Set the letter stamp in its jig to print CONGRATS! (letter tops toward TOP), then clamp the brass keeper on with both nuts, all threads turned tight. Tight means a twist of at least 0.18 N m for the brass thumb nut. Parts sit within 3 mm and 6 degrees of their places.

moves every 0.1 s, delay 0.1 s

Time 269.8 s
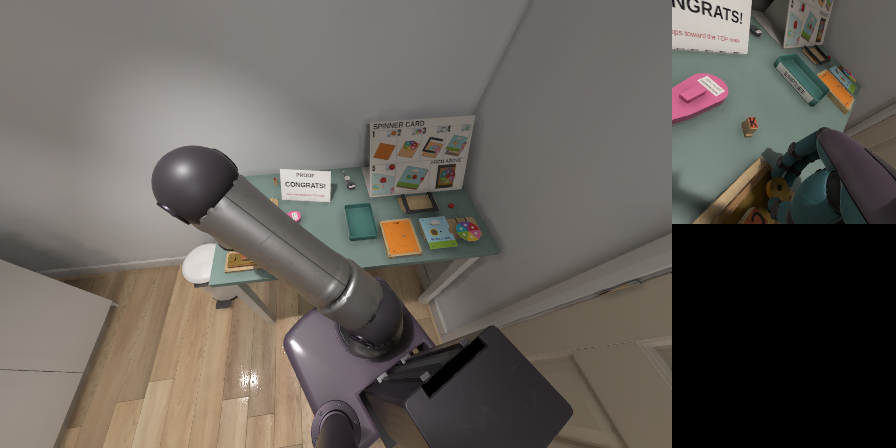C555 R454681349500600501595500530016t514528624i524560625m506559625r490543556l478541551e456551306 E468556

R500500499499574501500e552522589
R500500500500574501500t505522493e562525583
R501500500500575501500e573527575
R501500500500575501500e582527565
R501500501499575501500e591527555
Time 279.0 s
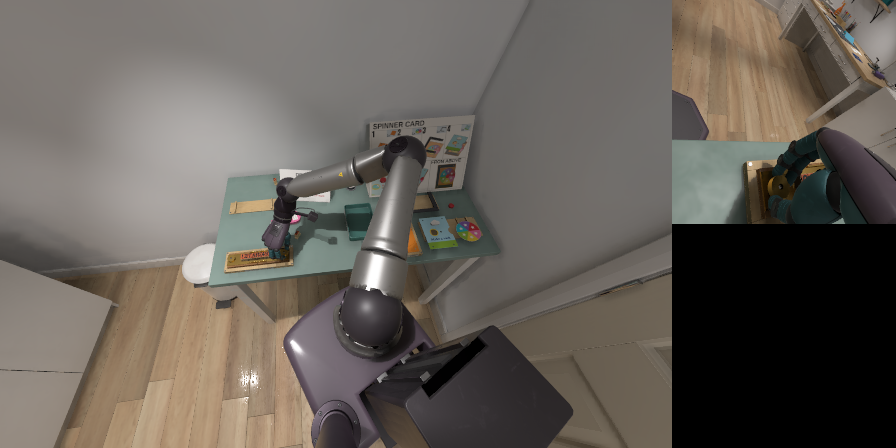C556 R453681349501600501439501421017t514530624i524563625m505562625r490543556l478542551e543585360 E468556

R501501500t501496500i500504500m500504500
Rt501493500i500508500m500508500r500499502l500499501
Rt501494500i500507500m500509500r500500504l501497503
Rt501497500i500504500m501509500r500499503l500499504
Rm501506500r500498506l500499503
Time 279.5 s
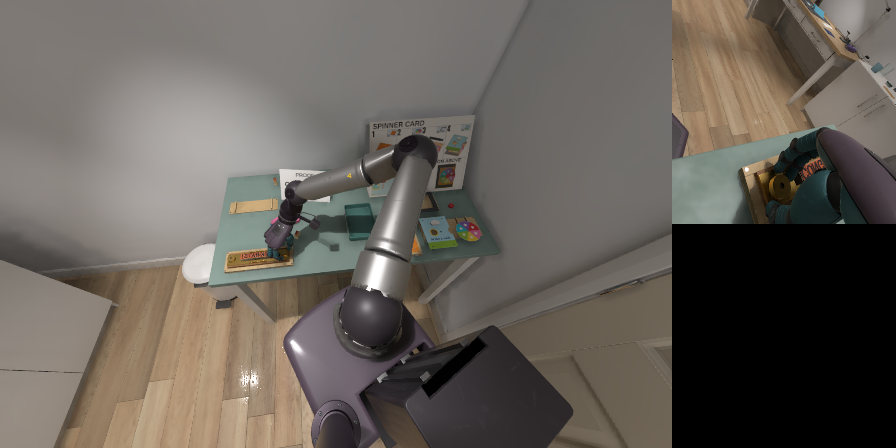C556 R453681349500600500432500427031t514523624i524570625m505569625r490542558l478541552e544585360 E468556

Rm501504500l501499506
Rr500500503
Rm500498500r500500502
Rm500497500r500500502
Rl500500501
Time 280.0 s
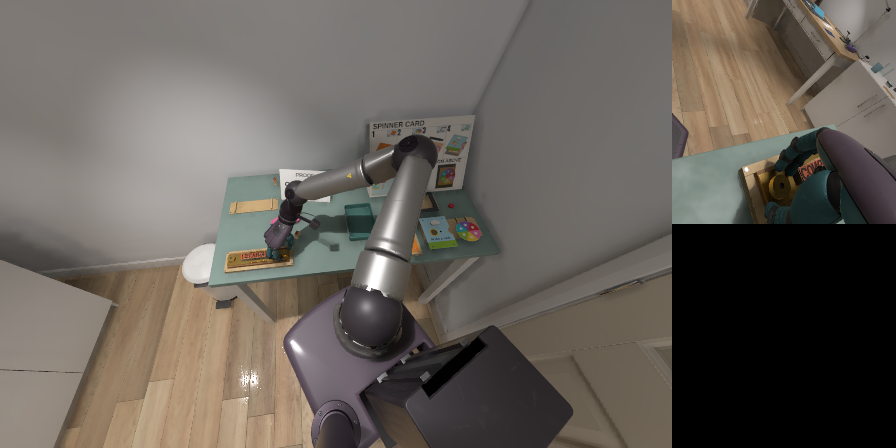C556 R453681349500600500432500427034t515522624i524571625m507573625r490540565l479539559e544585360 E468556

Rm500498500
Rr500500501
hold
R500497499501487500500
R500492499501464500500
R500489500500442500500
R500490500500431499500
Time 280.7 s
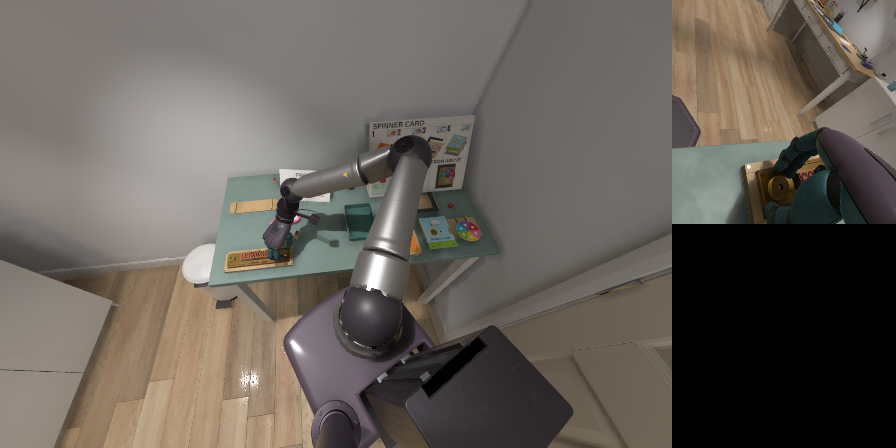C556 R453680349499600501460501409034t515522624i524571625m507571625r490540566l479539560e538588362 E468556

R500492500500427499500
R499495499500426499500
R500498499500426499500e437505505
R500499499500426498500
R500500499500426499500
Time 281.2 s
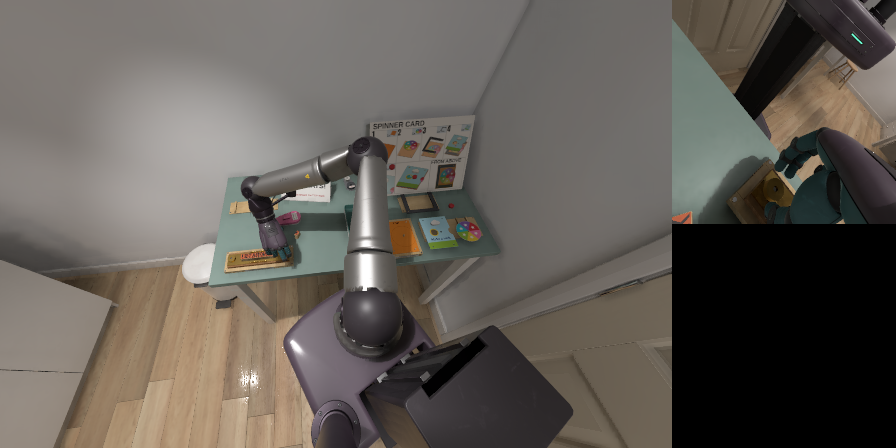C556 R454678349499600500562501421034t515522624i524571625m507571625r490540566l479539560e514591366 E468556

R500499499501426499500e458493495
R500499499501426499500e464482491
R500499499501426499500e469472487
R500499499501426499500
R501499499501426499500
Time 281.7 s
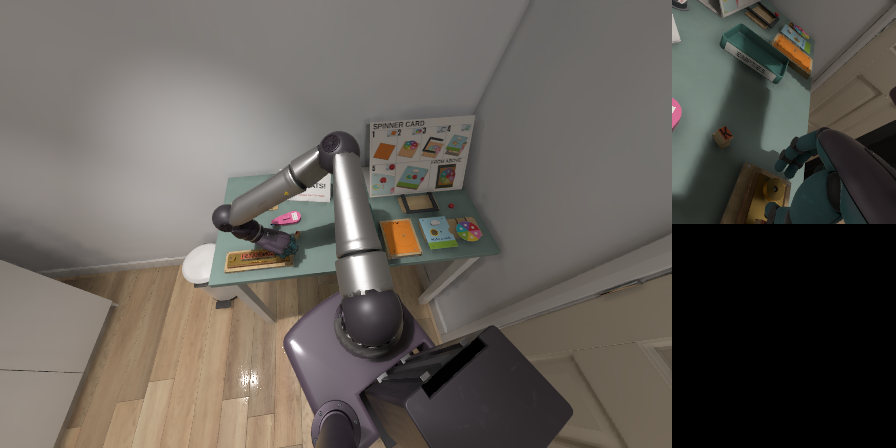C556 R453678349499600500600501508034t515522624i524571625m507571625r490540566l479539560e502585363 E468556

R501499499501426499500
R501499499500426499500e514475493
R501499499500427499500
R502499499500427500500e538475494
R502500499500427500500
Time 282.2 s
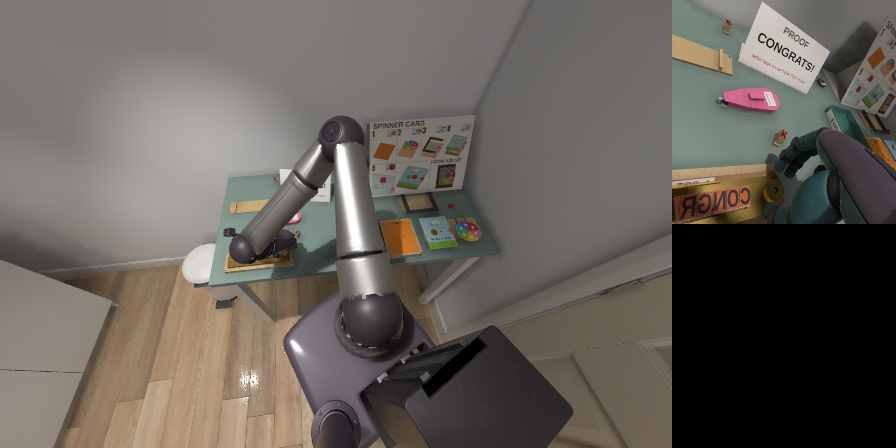C556 R453678350501600500529500596034t515522624i524571625m507571625r490540566l479539560e506571359 E468556

R501503498500426501500e557477490
R501506498500426501500
R502509498500427501500e563486487
R503509498500440500500t500504500i500496500m500496500e550491489
R503506499500463500500e532497494
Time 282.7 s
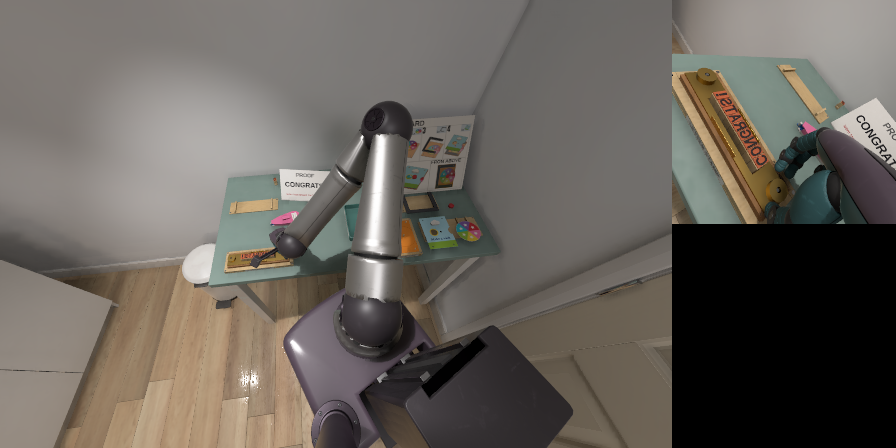C556 R453681349501600501430500572032t515523624i524570625m507571625r490540566l479539560e528563354 E468556

R502502500500484501500t500504500m500496500e515500497
Rt500504500i500496500m500496500
Rt500504500m500496500
Rt500504500i500496500m500496500
Rt500499500i500496500m500496500
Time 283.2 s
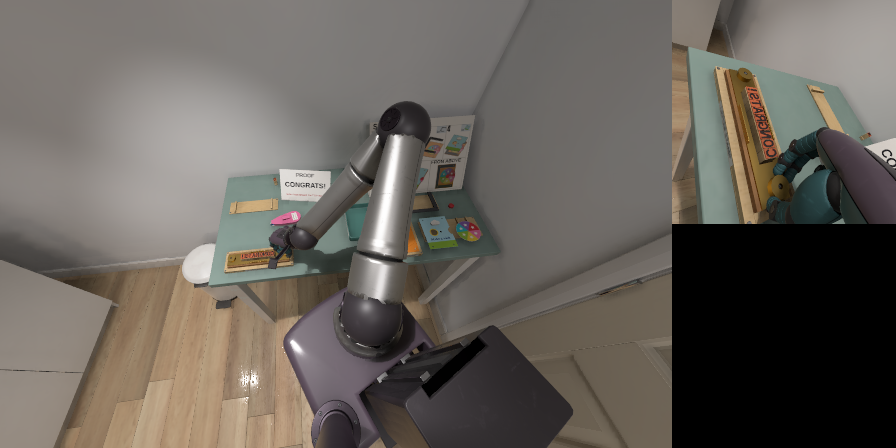C556 R453681349500600501421500561021t515528625i524564625m507564625r490540566l479539560e532563353 E468556

Ri500501500m500495500
Rt500508498i499498499m500498499r500500499l500500499
Rt501517496i499494498m499495497r500500497l500500497
Rt502519494i499492498m499493496l501500497
Rt502514496i499494498m499494497r500500497
Rt502514496i499493498m500493497r500500497l501501497
hold
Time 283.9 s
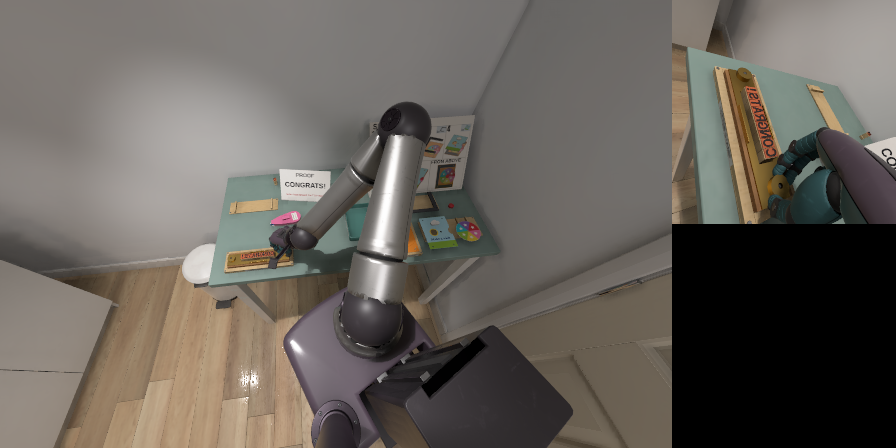C556 R453681349500600501421500561017t515530624i524563625m506562624r490540562l479539556e532563353 E468556

Rt502515496m500493498r500500497
Rr500500497l500500498
Rt502516495i499492498l500500498
Rr500501497l500500498
Rt502517495i498492498m500493497l500501498
hold
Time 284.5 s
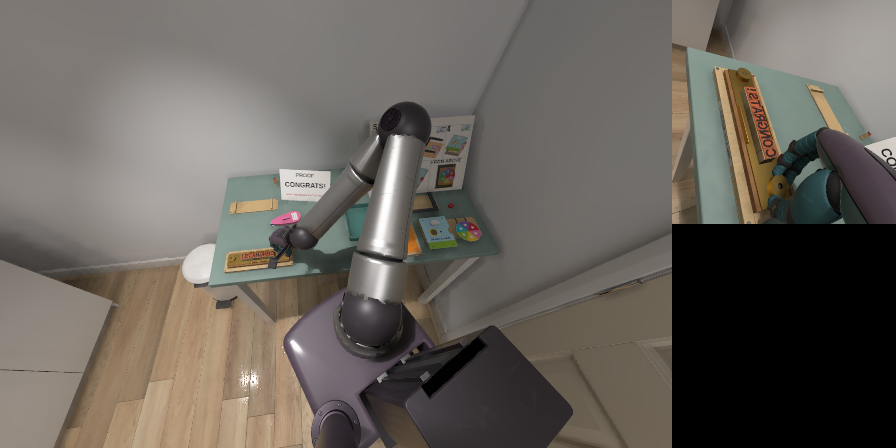C556 R453681349500600501421500561017t515530624i524563625m506562625r490541558l479540552e532563353 E468556

Rr499501499l500501499
R500500499t502518494i499491497l500501499
R500500498m499492497r500501499
hold
Rt503520493r500501499
Ri498491497m500492496
hold
Ri498490497
R500500499500504500500
R499500499500524500500
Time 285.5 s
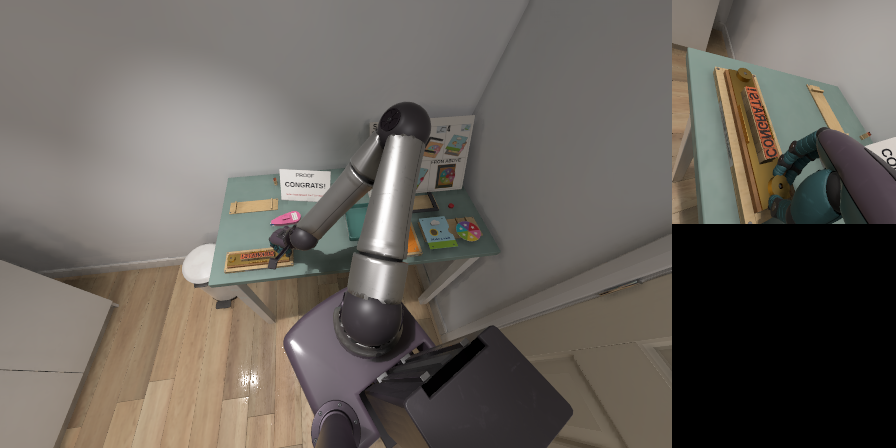C556 R453681349500600501421500562017t514530624i523563625m506562624r490543556l478541551e532563353 E468556

R498500500500548500500e464518517
R499500500500565500500
R500500500500572500500
R500500499500574500500e439532515
R500500499500574499500
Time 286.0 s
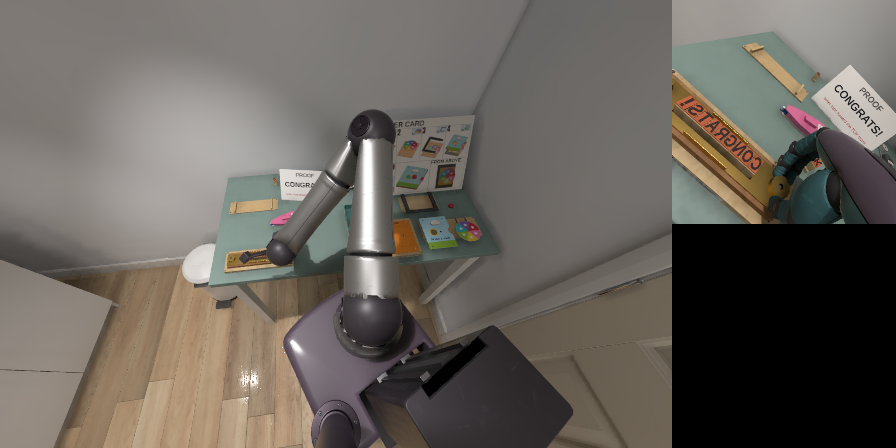C556 R453681350499600500484500599017t514530624i523562625m506561624r490543556l478541551e518570359 E468556

R500500499500574499500e456535509
R500500499500574499500
R500500499500574499500
R500500500500574499500e487528506
R501500500500574499500e492515503
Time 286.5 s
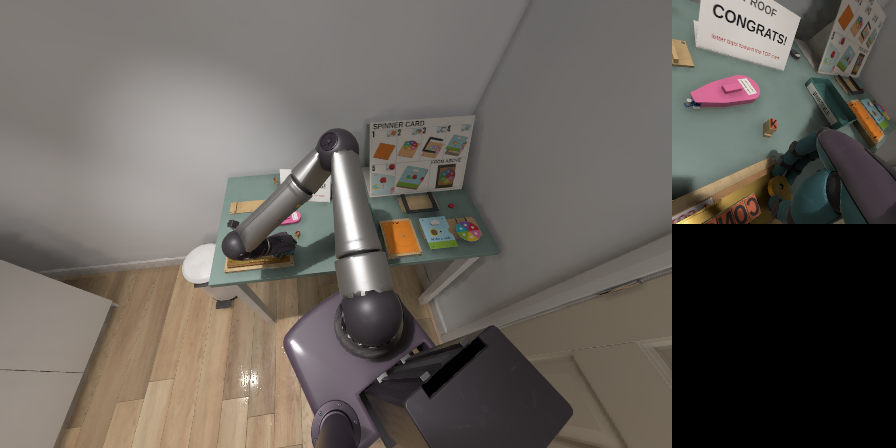C556 R453681349499600500586500551017t514530624i523562625m506562624r490543556l478541551e500585363 E468556

R501500500500575500500
R501500500500575500500
R501500500500575501500
R501500500499574501500t505520494m500493498
R502500500499574501500e546514507
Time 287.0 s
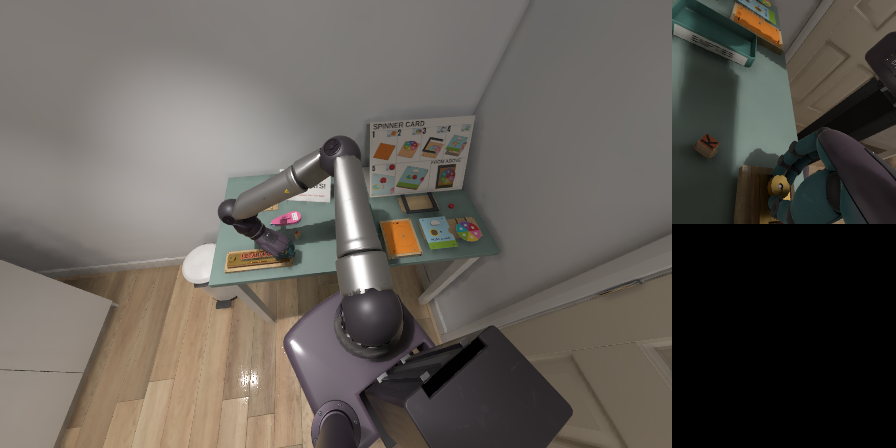C556 R453682349500600501585501447017t514530624i523562625m506562624r490543556l478541551e505590365 E468556

R502500500499574501500
R502500500499575501500e562509501
R502500500500575500500
R502500499500575500500
R502500499500575501500
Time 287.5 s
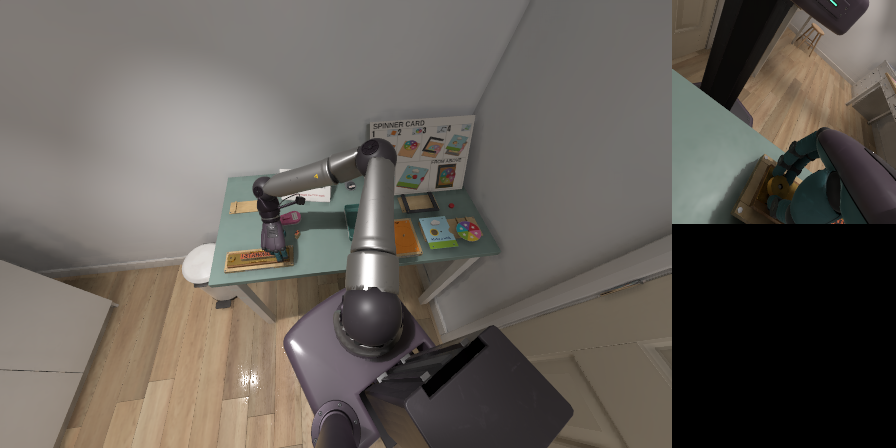C556 R453681349501600501492501400017t515530624i523562625m506561625r490543556l478541551e529591365 E468556

R502500499499571501500t502516495i499492497m500495498
R502500500499550502500t501505498i500497499m500498499
R501500500499527501500t500499500i500501500m500501500
Rt501497500i500503500m500503500
Rt501495500i500505500m500505500
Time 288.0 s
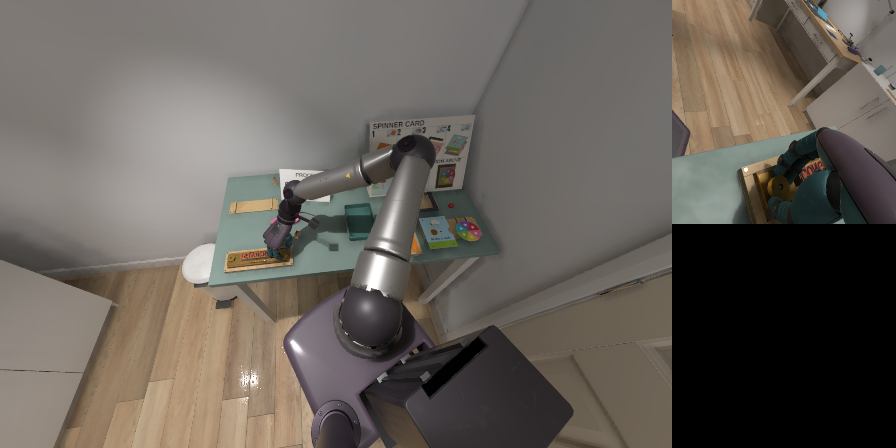C556 R453681349500600500432500426021t514528624i523564625m506563625r490543556l478541551e544585360 E468556

R501500499t501493500i500508500m500509500r500500503l500499504
Rt501495500i500506500m500509500r500499503l500499503
Rt500498500m500507500r500498507l501498506
Rm500501500r500499503l500499503
Rr500500502l500500502
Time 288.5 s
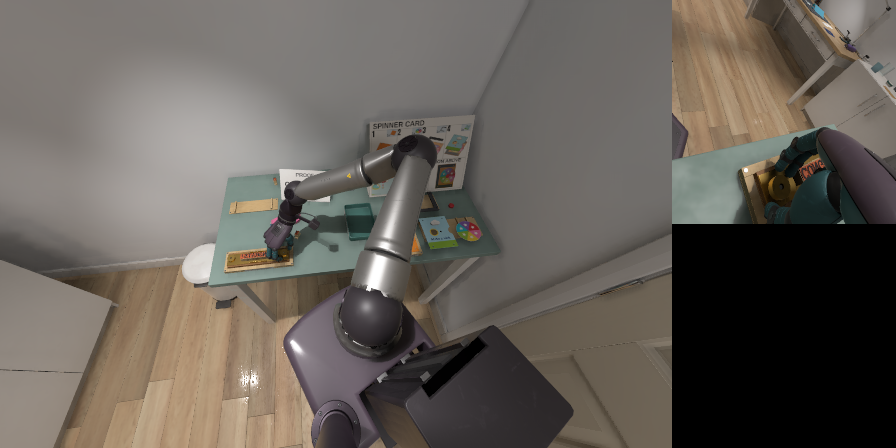C556 R453681349500600500432500427035t515522624i523571625m507573625r490541562l478539556e544585360 E468556

Rr500500502l500500502
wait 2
R500495500501476500500r500500502l501500502
R500490500501451500500r500500502
R499489500500432500500
R500490499500427499500r500499501
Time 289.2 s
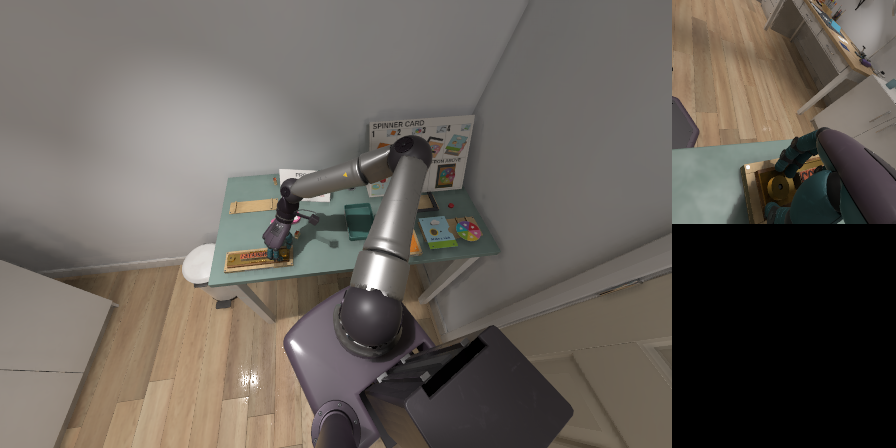C556 R453680349500600501459501409034t515522624i523571625m506572625r490541565l479539559e536589363 E468556

R500494499500426499500
R500496499500426499500
R500499499500426499500
R500499499500426498500e446499499
R500499499500426498500
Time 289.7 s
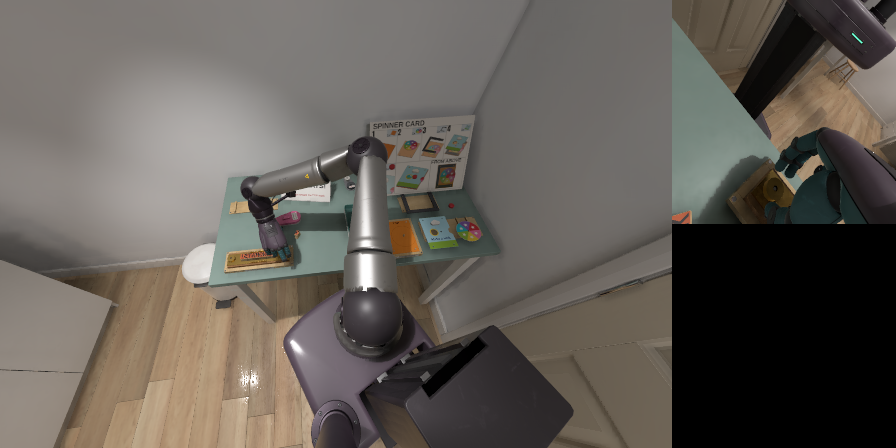C556 R453678349499600500562501421034t515522624i523571625m506572625r490540566l479539560e512590366 E468556

R500499499501426499500
R500499500501426499500e466477489
R500499499501426499500e473469486
R500499499501426499500
R500499499500426499500
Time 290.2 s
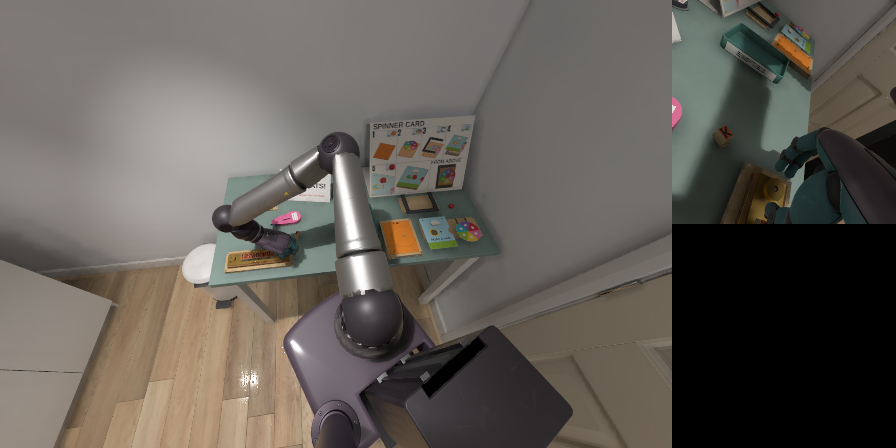C556 R453678349500600500598500519034t515522624i523571625m506572625r490540566l479539560e499581362 E468556

R501499499500426499500
R501499499500427500500e519475493
R501499499501427500500
R501500499500427500500e543475494
R501501498500426500500
